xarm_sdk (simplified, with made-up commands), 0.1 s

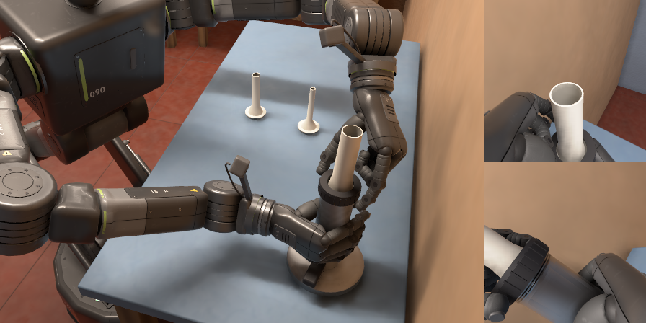R 689 68 113, 46 89 1, 89 -46 -1, 11, tips 15 18 123, 21 48 124, 4 41 122, -12 47 122, -28 58 109. L 665 39 191, -11 -53 -84, -98 21 0, 46, tips 15 -4 125, 15 -87 126, 6 -44 69, -10 -41 60, -22 -40 54. Base. Camera 885 -382 663, -52 51 -68, 71 71 -1
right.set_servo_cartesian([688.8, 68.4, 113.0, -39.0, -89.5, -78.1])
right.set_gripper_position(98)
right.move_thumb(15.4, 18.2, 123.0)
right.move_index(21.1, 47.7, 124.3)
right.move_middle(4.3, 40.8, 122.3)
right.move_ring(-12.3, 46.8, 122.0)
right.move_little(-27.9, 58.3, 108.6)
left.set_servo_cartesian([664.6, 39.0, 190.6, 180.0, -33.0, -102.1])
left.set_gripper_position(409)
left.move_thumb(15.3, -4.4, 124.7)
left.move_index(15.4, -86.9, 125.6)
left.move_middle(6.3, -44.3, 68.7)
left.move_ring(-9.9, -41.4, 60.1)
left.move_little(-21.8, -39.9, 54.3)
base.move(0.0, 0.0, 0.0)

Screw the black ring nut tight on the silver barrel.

right.set_servo_cartesian([694.2, 64.1, 112.6, -117.4, -89.9, -10.7])
right.set_gripper_position(0)
right.move_thumb(16.1, 28.0, 122.4)
right.move_index(19.0, 32.6, 117.4)
right.move_middle(4.3, 40.7, 122.3)
right.move_little(-27.7, 58.4, 108.6)
left.set_servo_cartesian([663.7, 39.5, 191.5, 179.9, -33.0, -88.6])
left.set_gripper_position(388)
left.move_thumb(15.3, -6.6, 124.7)
left.move_index(15.4, -87.2, 125.6)
left.move_middle(6.3, -43.9, 73.0)
left.move_ring(-9.9, -40.4, 65.1)
left.move_little(-21.0, -39.6, 58.2)
base.move(0.0, -0.1, 0.0)
